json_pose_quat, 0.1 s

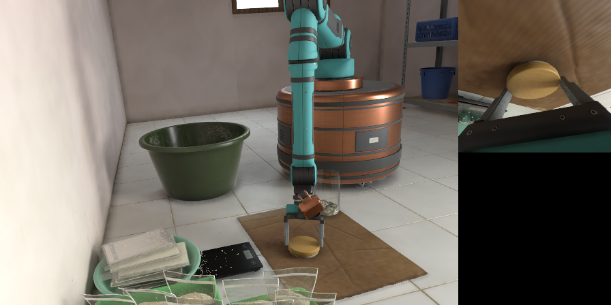R 791 100 34, 45 15 -88, -31 95 1, 98. Camera 1736 435 648, -81 -51 -28, -51 86 -7
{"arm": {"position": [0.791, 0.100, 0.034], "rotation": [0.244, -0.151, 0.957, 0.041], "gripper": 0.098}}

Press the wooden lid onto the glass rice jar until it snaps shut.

{"arm": {"position": [0.785, 0.100, 0.057], "rotation": [0.243, -0.155, 0.957, 0.042], "gripper": 0.088}}
